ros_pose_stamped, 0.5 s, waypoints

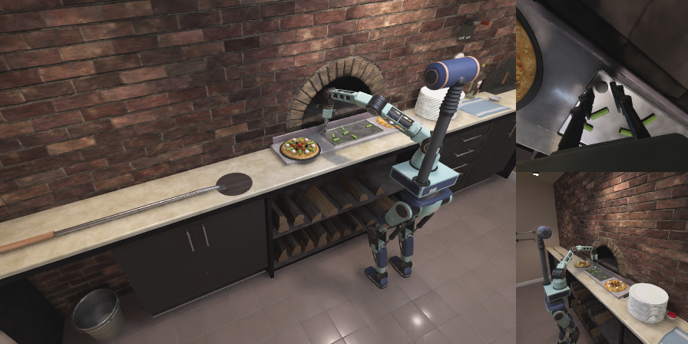R 631 275 38, 6 0 -100, 77 -63 5, 38. Base. Camera -863 1353 1030, 75 -28 -60, -38 -92 -5
pose: {position: {x: 0.6310, y: 0.2750, z: 0.0381}, orientation: {x: 0.904, y: 0.427, z: 0.027, w: 0.014}}
gripper: {position: 0.0382}
base: {forward: 0.0000, left: 0.0000, turn_left: 0.000}

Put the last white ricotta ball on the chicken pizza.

pose: {position: {x: 0.6281, y: 0.2784, z: 0.0301}, orientation: {x: 0.904, y: 0.428, z: 0.015, w: 0.008}}
base: {forward: 0.0000, left: 0.0001, turn_left: 0.000}
